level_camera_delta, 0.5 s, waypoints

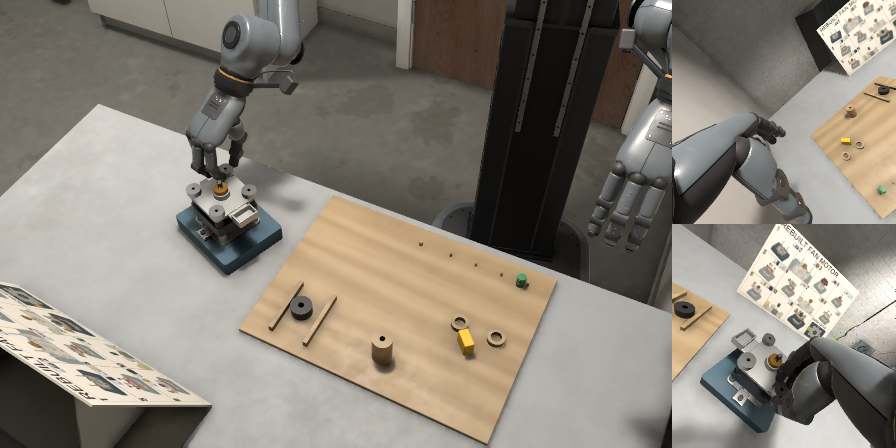R -219 919 892, 0 100 1, -67 0 -74, 18, tips 17 28 123, 25 62 124, 6 62 123, -13 40 65. L 333 722 626, 0 100 0, 56 0 83, 96, tips 17 13 122, 29 -106 123, 6 -107 125, -18 -107 121. Base. Camera 1038, -3 77 64, 100 3 0

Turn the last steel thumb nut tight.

R499500500500535500484t502522492i499489496m500492497r500500494 L500500500 B500500500
